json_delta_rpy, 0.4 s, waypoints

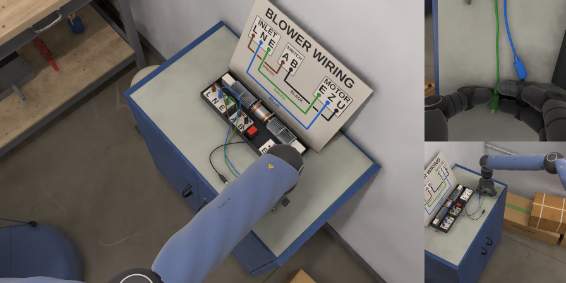R 839 -705 2, 0 -1 -100, 100 -9 0, 8, tips 0 -17 158, 15 12 160, -15 15 160. Base. Camera 536 -736 1184, 28 23 -93, 64 -77 0

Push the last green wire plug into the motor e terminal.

{"arm": {"position": {"x": -1.2, "y": -0.4, "z": -2.7}, "rotation": {"roll": 0.0, "pitch": 0.2, "yaw": 0.0}, "grip": 0.03, "thumb": {"thumb_x": 0.0, "thumb_y": 3.1, "thumb_z": -1.2}, "index": {"index_x": 0.0, "index_y": -2.3, "index_z": -1.1}, "middle": {"middle_x": 0.0, "middle_y": -2.0, "middle_z": -1.2}}}
